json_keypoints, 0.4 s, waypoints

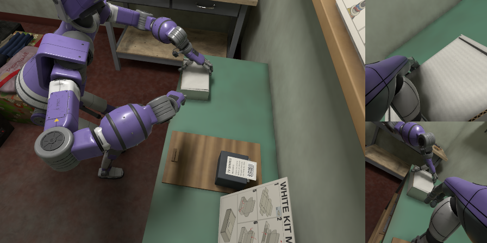R 422 -268 951, 8 16 -98, 41 89 18, 72, tips 15 3 124, 21 90 126, 4 90 125, -13 92 122. L 567 83 816, -1 0 -100, -98 20 1, 96, tips 17 35 108, 20 -125 111, 4 -125 112, -13 -123 112. Base. Camera 375 -833 1674, 9 58 -81, 99 -9 5
{"right": {"points": [413.2, -286.9, 1068.8, 403.2, -309.1, 942.6, 441.2, -226.4, 958.8], "thumb": [15.1, 3.0, 124.4], "index": [21.2, 90.3, 125.6], "middle": [4.0, 90.4, 125.1], "ring": [-12.5, 91.5, 121.8]}, "left": {"points": [567.3, 83.1, 935.6, 509.8, 94.5, 815.9, 623.5, 71.6, 815.3], "thumb": [16.6, 35.4, 107.7], "index": [20.2, -125.0, 111.3], "middle": [4.1, -125.1, 111.9], "ring": [-13.0, -122.5, 112.0]}, "base": [0.0, 0.0, 0.000]}

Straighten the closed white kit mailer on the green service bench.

{"right": {"points": [412.8, -287.0, 1069.5, 402.7, -309.3, 943.2, 440.8, -226.4, 959.5], "thumb": [15.2, 2.7, 124.3], "index": [21.0, 90.7, 125.6], "middle": [4.1, 88.8, 125.1], "ring": [-12.6, 91.3, 121.8]}, "left": {"points": [580.1, 79.6, 933.7, 528.9, 106.6, 813.7, 631.0, 51.7, 813.7], "thumb": [13.6, 31.4, 109.7], "index": [20.4, -122.7, 112.3], "middle": [4.1, -125.1, 111.8], "ring": [-12.6, -121.0, 112.8]}, "base": [0.1, 0.3, 0.000]}
